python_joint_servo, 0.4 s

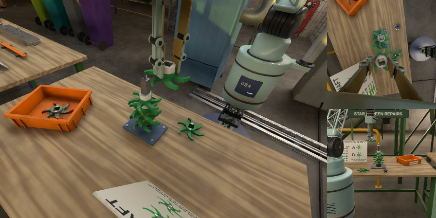R joints 18 30 98 1 52 -89, 758 -236 1128, 1 1 -100, -94 34 0, 46. Torso joints 151. Base. Camera 1098 -48 1320, -65 -36 -68, -54 84 8
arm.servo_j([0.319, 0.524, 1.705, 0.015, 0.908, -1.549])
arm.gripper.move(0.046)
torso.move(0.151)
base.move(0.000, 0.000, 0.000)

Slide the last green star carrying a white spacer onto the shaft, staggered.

arm.servo_j([0.425, 0.549, 1.664, 0.009, 0.929, -1.595])
arm.gripper.move(0.026)
